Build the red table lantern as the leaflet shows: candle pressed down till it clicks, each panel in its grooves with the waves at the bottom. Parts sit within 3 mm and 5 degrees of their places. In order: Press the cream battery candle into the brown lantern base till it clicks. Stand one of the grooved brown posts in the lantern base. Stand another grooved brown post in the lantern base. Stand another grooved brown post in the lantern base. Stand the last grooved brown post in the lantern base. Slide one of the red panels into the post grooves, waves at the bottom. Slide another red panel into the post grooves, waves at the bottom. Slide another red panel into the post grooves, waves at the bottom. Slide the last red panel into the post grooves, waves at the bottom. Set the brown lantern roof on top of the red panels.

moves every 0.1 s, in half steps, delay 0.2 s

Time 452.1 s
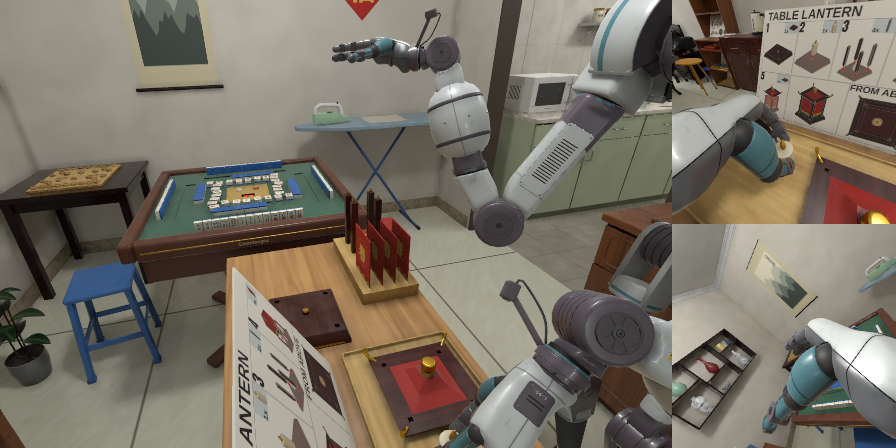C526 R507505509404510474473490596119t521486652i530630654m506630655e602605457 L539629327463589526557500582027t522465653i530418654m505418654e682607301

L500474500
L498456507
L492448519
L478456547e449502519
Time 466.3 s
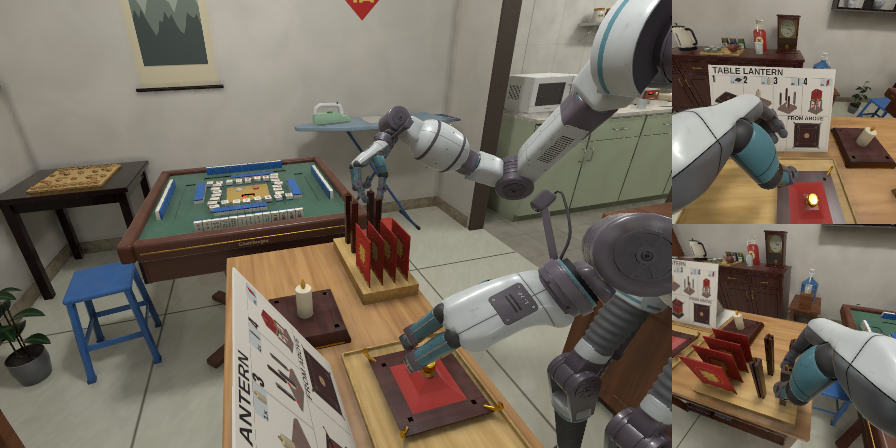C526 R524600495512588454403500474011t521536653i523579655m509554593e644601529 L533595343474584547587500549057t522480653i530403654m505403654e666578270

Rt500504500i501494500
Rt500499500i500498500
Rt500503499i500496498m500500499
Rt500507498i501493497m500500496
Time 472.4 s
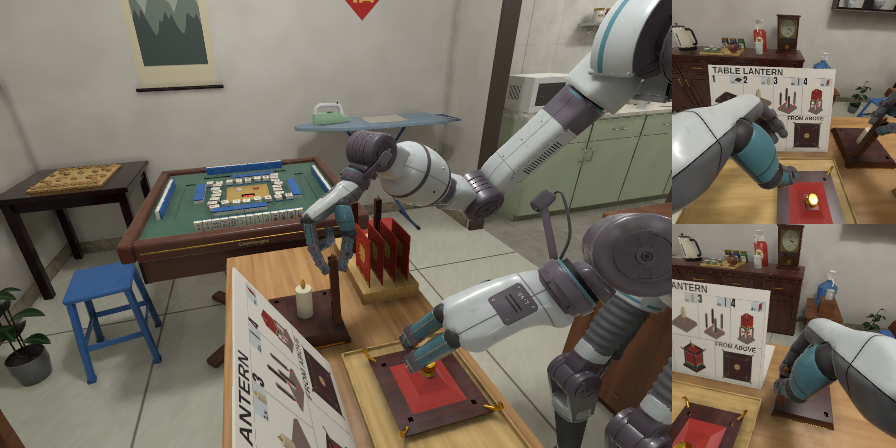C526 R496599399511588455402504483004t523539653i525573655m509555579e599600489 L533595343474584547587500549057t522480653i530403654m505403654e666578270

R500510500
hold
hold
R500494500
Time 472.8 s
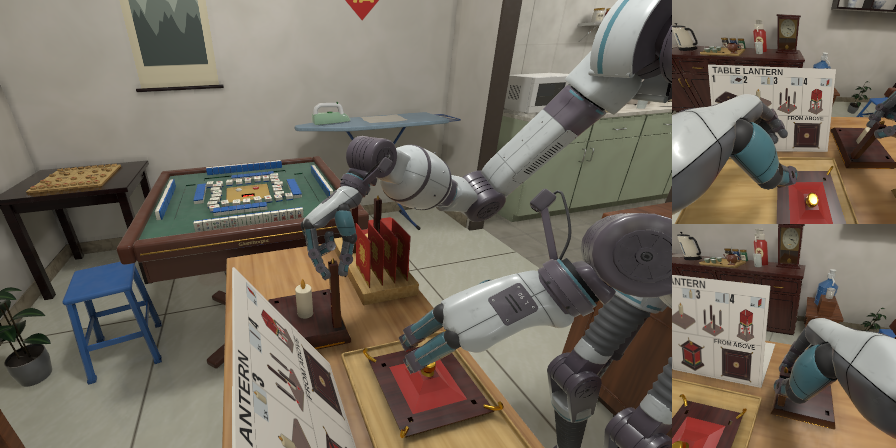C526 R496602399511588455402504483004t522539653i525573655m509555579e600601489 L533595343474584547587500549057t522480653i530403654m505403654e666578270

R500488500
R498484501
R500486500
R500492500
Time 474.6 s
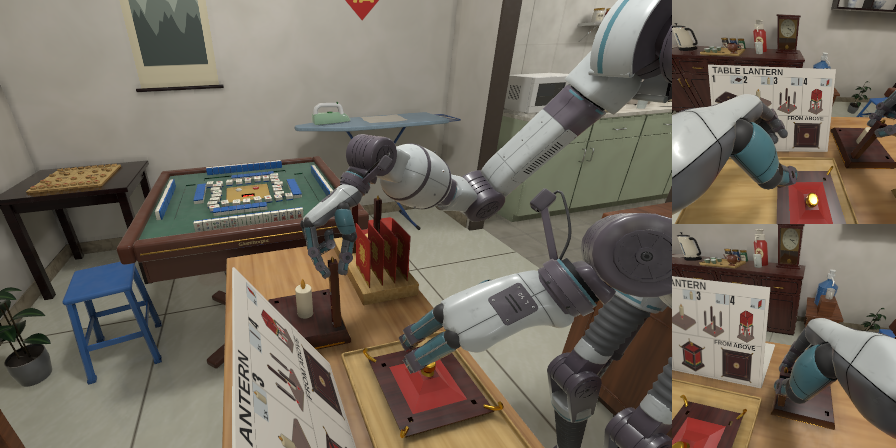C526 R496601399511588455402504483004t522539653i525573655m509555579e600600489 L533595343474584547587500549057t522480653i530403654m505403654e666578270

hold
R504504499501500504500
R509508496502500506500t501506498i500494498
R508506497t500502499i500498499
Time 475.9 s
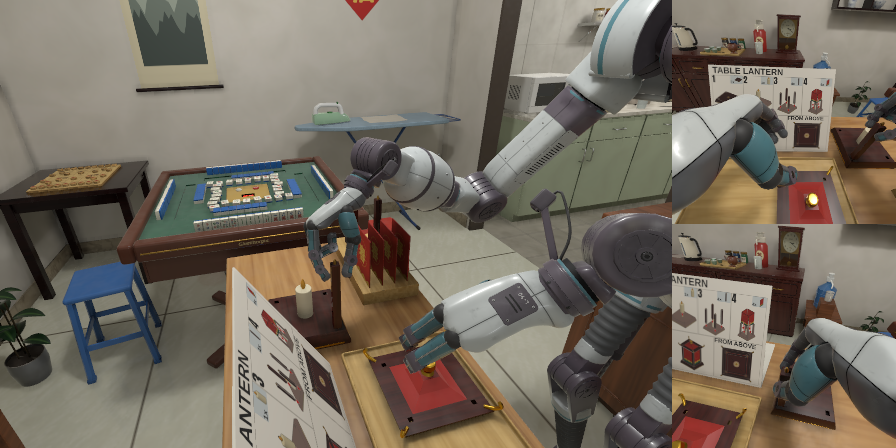C526 R497602398509589456402501483014t522533653i524580655m509555580e602601490 L533595343474584547587500549057t522480653i530403654m505403654e666578270

Rm500500504
Rm500500503
Rm500500503
hold
Rm500500503
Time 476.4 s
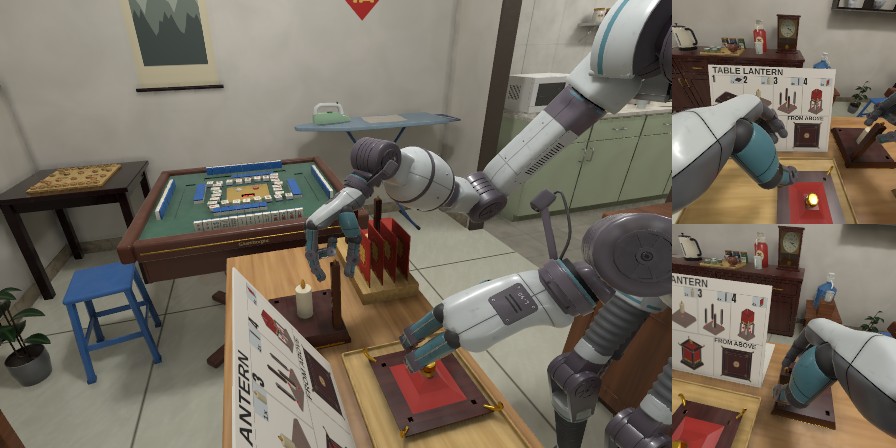C526 R497602398509589456402501483020t521530653i523586655m509555589e602601490 L533595343474584547587500549057t522480653i530403654m505403654e666578270

Rm500500502
R500496500
R500472503
R499446508
R498428514
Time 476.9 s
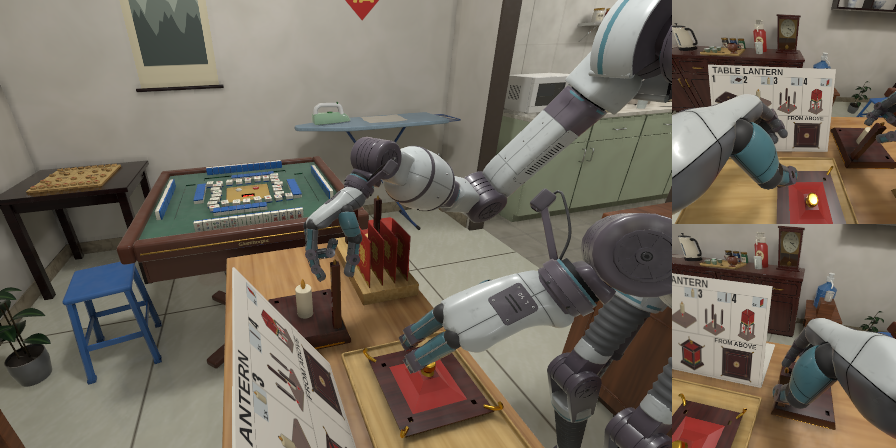C526 R497601398509589456402502483020t521530653i523586655m509554592e602601490 L533595343474584547587500549057t522480653i530403654m505403654e666578270

R504430522
R516452551500498500500
R529478581
R533492598500496500500
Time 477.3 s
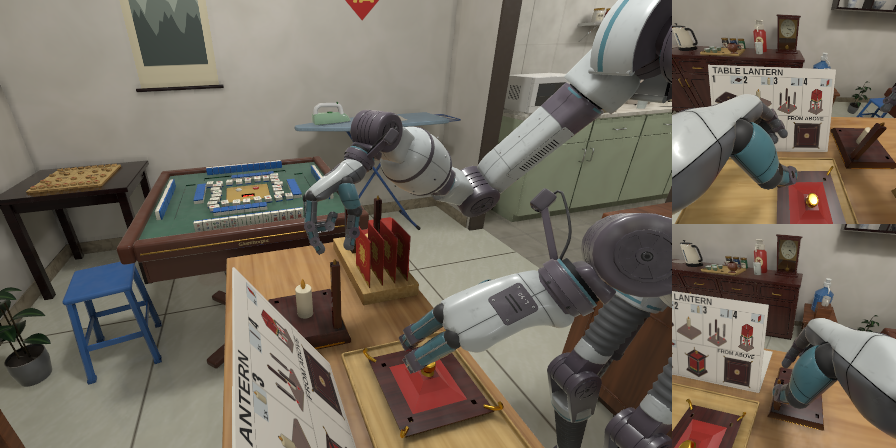C526 R498587403509589456402501483020t521530653i523586655m509554592e597598491 L533595343474584547587500549057t522480653i530403654m505403654e666578270

R536498601497496500500
R536502601497496500500
R536504598
R536500598500496497500
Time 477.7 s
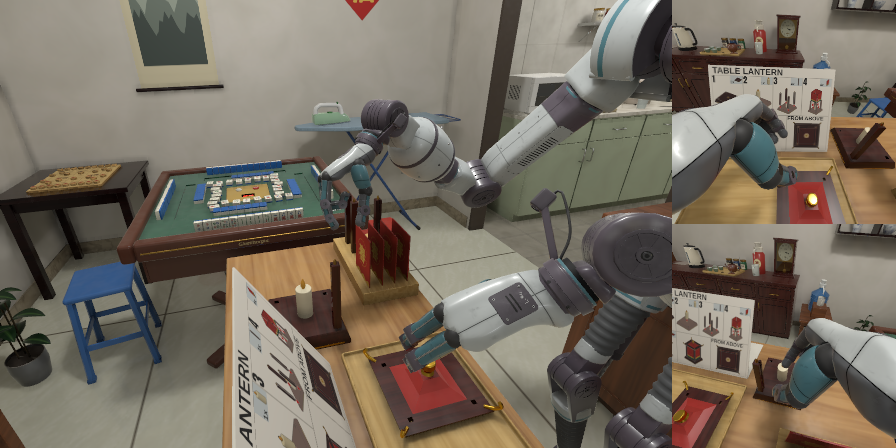C526 R505585424509589455402500481020t521530653i523586655m509554592e605597507 L533595343474584547587500548057t522480653i530403654m505403654e666578270

R537500600500496497500
R536502601499496498500
R536504601e563490557
R536502598500496500500e561490551
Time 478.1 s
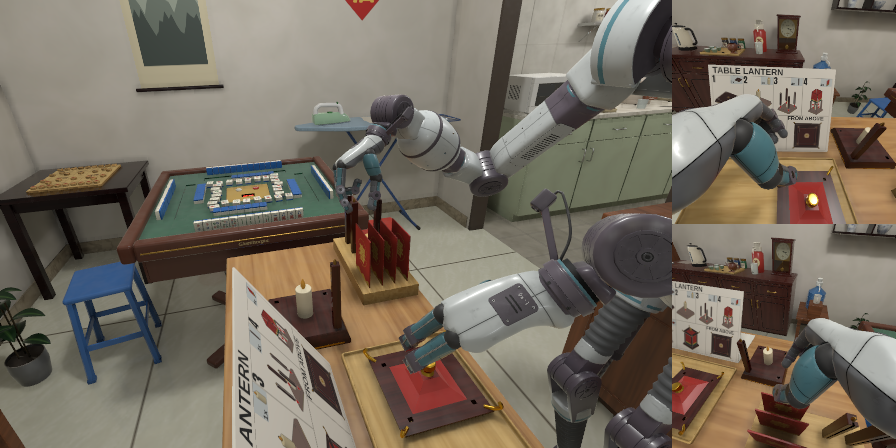C526 R513585445510589455402500478020t521530653i523586655m509554592e617595523 L533595343474584548587500549057t522480653i530403654m505403654e666578270

R536500598500496500500e562486549
R535502599
R534502595499498498500
R529504578500496497500
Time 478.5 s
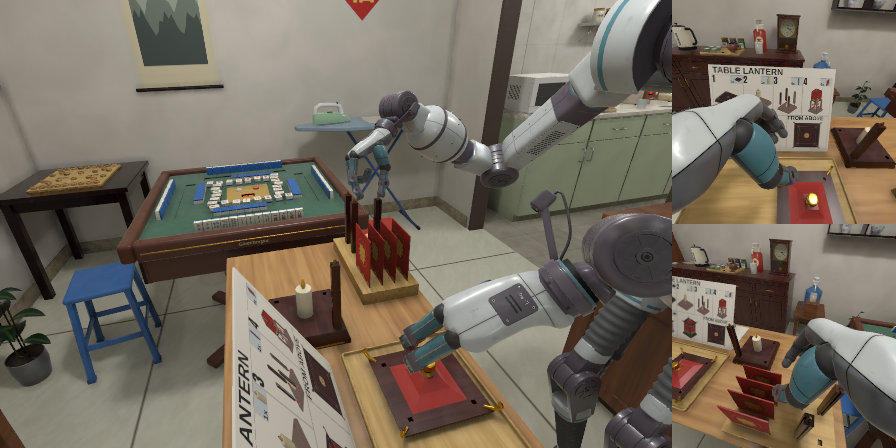C526 R521585467510588455403499476020t521530653i523586655m509554592e632593535 L533595343474584548587500549057t522480653i530403654m505403654e666579270

R522502559
R510500533
R504502512
R500500503500500500500
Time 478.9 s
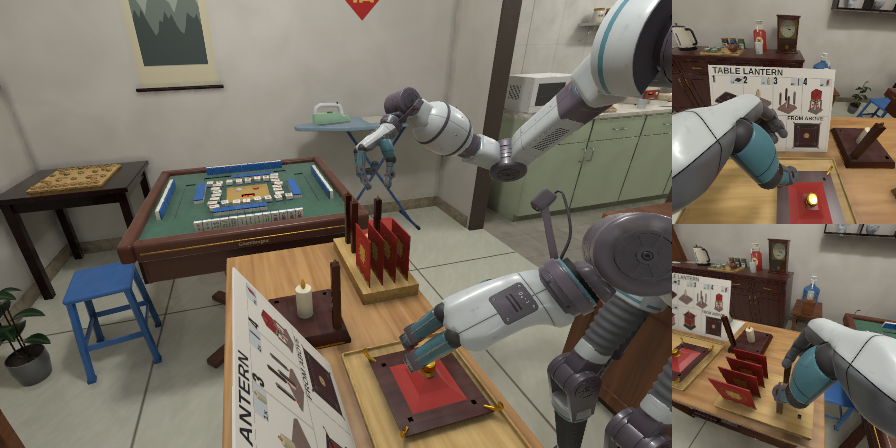C526 R527586482512588454403500475020t521530653i523586655m509554592e642590542 L533595343474584547587500549057t522480653i530403654m505403654e666578270

hold
hold
R500514500
R500530497
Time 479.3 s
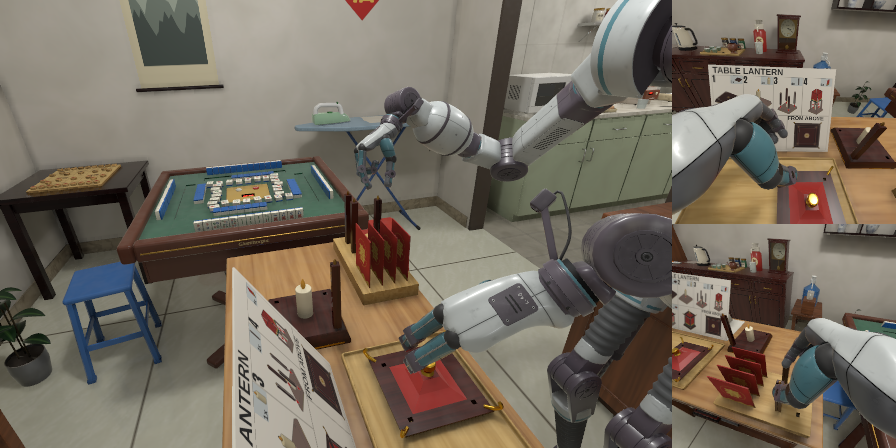C526 R527586483512588454403500475020t521530653i523586655m509554592e643590542 L533595343474584547587500549057t522480653i530403654m505403654e666578270

R501542494
R502546493
R502546493e517520482
R502540493t500501500i500497500
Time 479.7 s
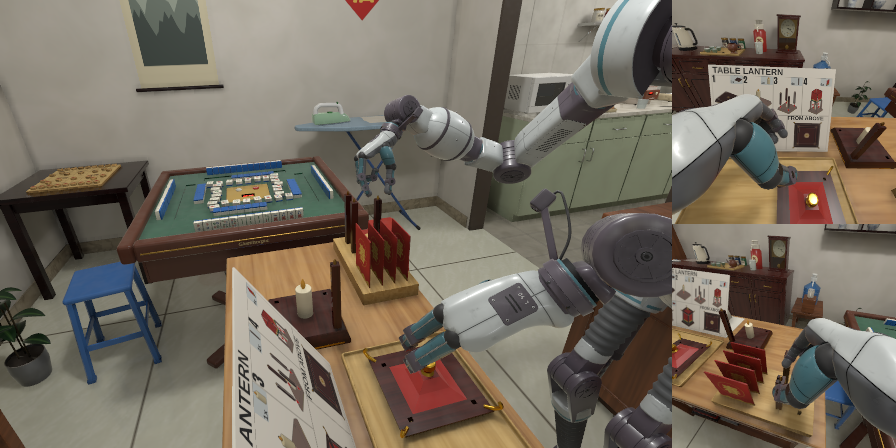C526 R528592482512588454403500475020t521530653i523586655m509554592e645591541 L533595343474584547587500549057t522480653i530403654m505403654e666578270

R501528494t500504500i500494500
R500516497t500504500
R500508500t500504500i501494500
Rt500504500i501494500
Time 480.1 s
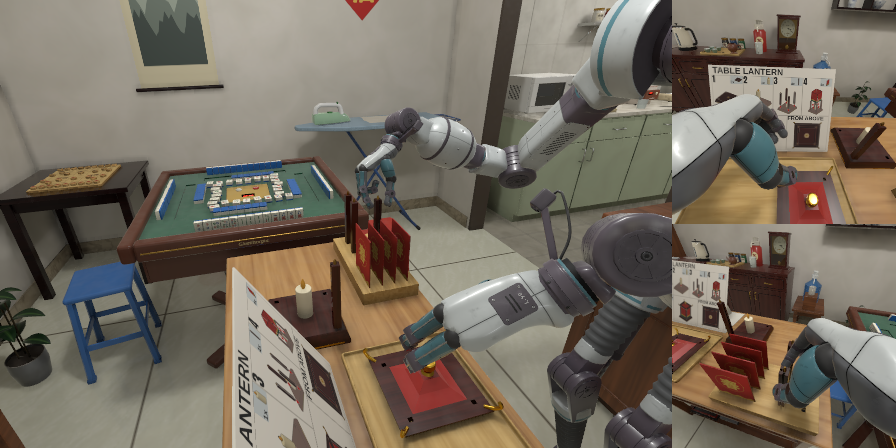C526 R528600481512588454403500475016t521532653i523582655m509554592e648595538 L533595343474584547587500549057t522480653i530403654m505403654e666579270

Ri501494500
Rt500503500i501494500
Rt500504500i501494500
Rt500504500i501494500
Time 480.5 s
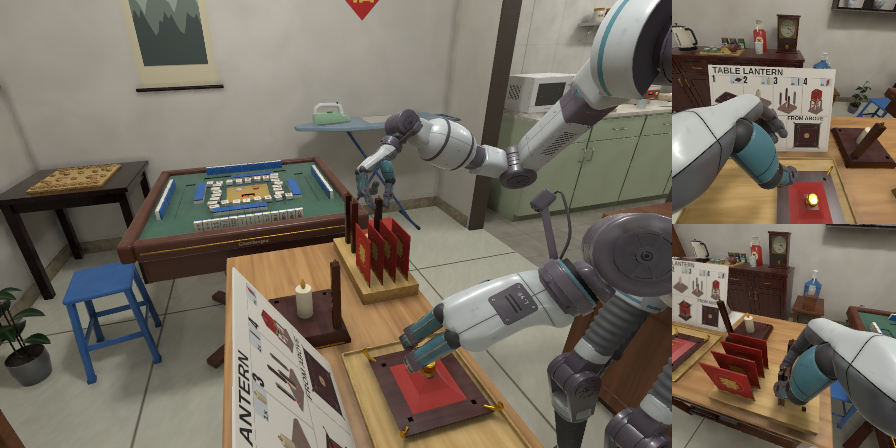C526 R528600481512588454403500475008t521536653i524575655m509554592e649595538 L533595343474584547587500549057t522480653i530403654m505403654e666579270

Rt500501500i500497499
Rt500505499i500494498m500500498
Rt501509497i501492496m500499496
Ri502491497
Rt501511497i502490497m500500496
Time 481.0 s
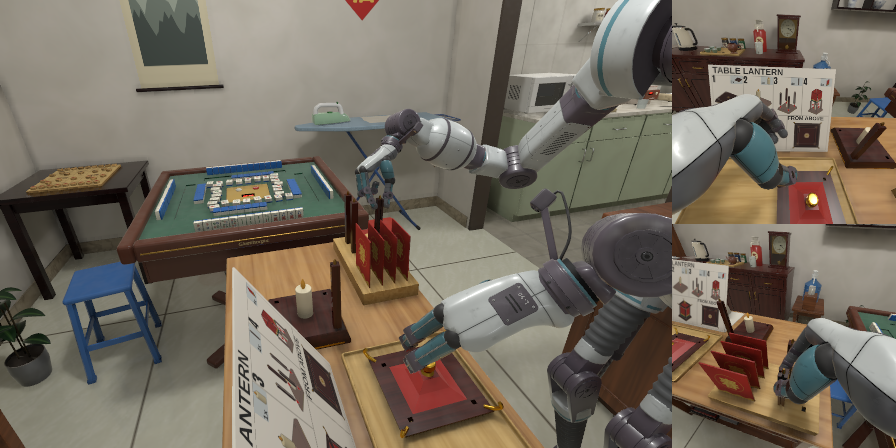C526 R528600481512588454403500475006t521537654i524572655m509554592e649595538 L533595343474584547587500549057t522480653i530403654m505403654e666579270

R502490499t501510498m500500496
R502480499m500500496
R500468500m500500496
R500462500
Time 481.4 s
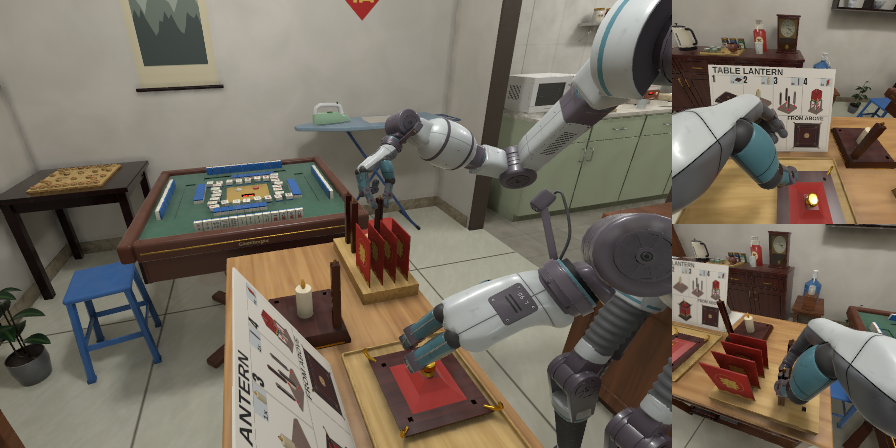C526 R528600481512588454403500475004t521538653i525572655m509554587e649595538 L533595343474584547587500549057t522480653i530403654m505403654e666579270

R500456500m500500496
R500456500
R498468501
R500486500m500501498
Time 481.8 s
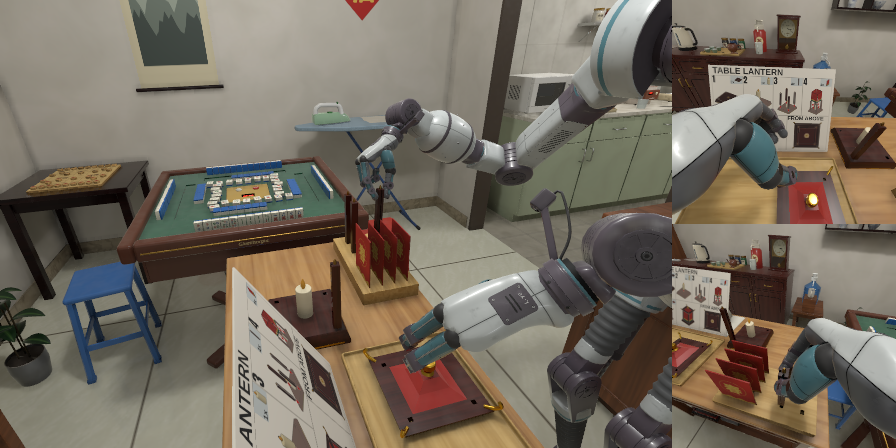C526 R528592481512588454403500475004t521539653i525572655m509554582e646592540 L533595343474584547587500549057t522480653i530403654m505403654e666579270

R500496500
hold
hold
hold
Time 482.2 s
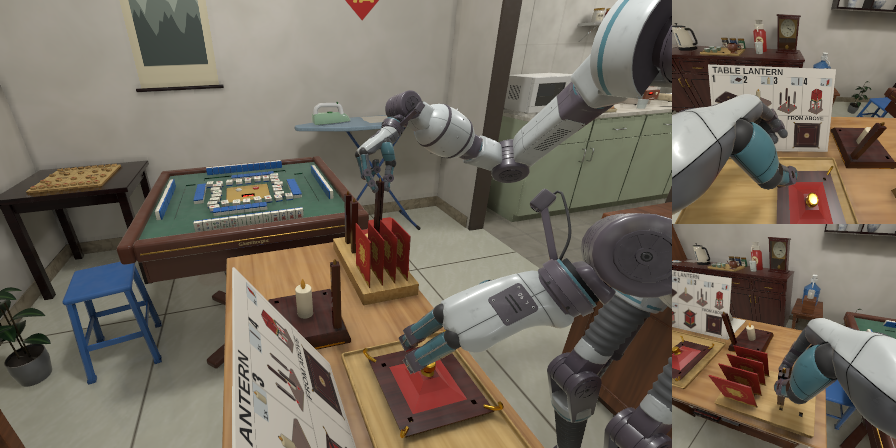C526 R528588481512588455403500475004t521539653i525572655m509555579e644591541 L533595343474584547587500549057t522480653i530403654m505403654e666579270

R493480488500510500500
R484460475500522500500
R479446466500530500500e464502485
R477440460502534499500e453502481
